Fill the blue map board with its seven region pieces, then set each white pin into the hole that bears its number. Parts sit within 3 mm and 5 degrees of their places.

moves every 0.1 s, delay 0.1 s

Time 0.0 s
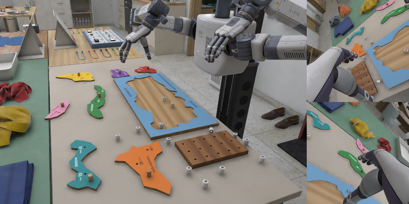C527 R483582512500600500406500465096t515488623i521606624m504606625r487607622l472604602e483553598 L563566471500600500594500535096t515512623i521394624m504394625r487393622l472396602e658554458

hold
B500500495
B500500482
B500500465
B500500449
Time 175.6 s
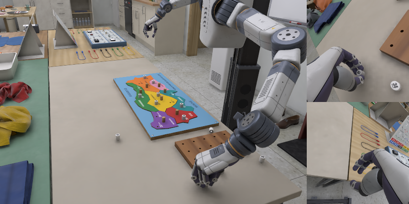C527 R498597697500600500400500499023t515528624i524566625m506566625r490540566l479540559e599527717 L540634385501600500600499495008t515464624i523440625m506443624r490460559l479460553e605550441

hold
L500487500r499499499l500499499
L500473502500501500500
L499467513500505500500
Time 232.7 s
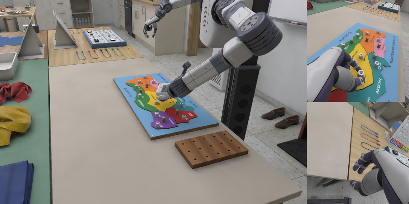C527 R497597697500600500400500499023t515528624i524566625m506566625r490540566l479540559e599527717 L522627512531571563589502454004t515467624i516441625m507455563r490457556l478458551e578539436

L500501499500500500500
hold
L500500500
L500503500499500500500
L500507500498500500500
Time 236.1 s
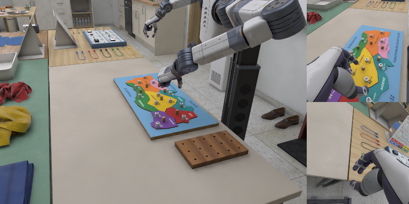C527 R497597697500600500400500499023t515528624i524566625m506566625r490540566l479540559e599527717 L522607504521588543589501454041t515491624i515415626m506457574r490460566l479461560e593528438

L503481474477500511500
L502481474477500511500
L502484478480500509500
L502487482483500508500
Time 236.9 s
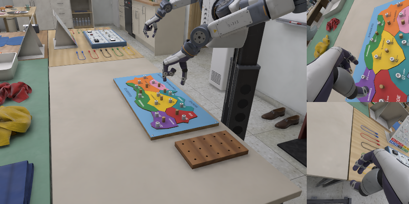C527 R498597697500600500400500499023t515528624i524566625m506566625r490540566l479540559e599527717 L522597488499600500589500454041t515492624i515415626m506457574r490460566l479461560e609511445

hold
L500500500
hold
hold
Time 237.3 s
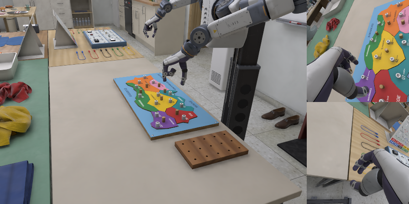C527 R498597697500600500400500499023t515528624i524566625m506566625r490540566l479540559e599527717 L522597488500600500589500454041t515492624i515415626m506457574r490460566l479461560e609511445

hold
hold
hold
hold
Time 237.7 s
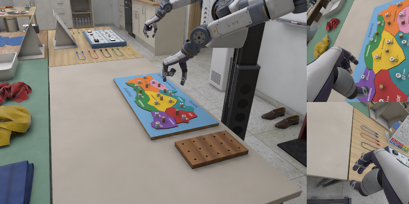C527 R498597697500600500400500499023t515528624i524566625m506566625r490540566l479540559e599527717 L522597488500600500589500454041t515492624i515415626m506457574r490460566l479461560e609511445

done
